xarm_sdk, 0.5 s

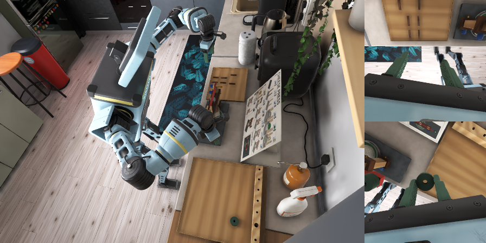R 500 -266 1136, 18 10 -98, 54 -84 1, 36. L 453 268 1155, 0 0 -100, -33 -94 0, 70. Base. Camera 570 -783 2028, -21 55 -81, 98 12 -17
right.set_servo_cartesian([500.1, -266.1, 1136.0, 179.5, -12.1, 32.6])
right.set_gripper_position(276)
left.set_servo_cartesian([452.7, 267.8, 1154.7, 179.9, -0.2, -19.6])
left.set_gripper_position(539)
base.move(0.0, 0.0, 0.0)

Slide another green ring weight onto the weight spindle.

right.set_servo_cartesian([434.2, -191.5, 1187.3, 179.7, -11.9, 45.1])
right.set_gripper_position(2)
left.set_servo_cartesian([452.6, 267.8, 1154.9, 180.0, -0.4, -19.6])
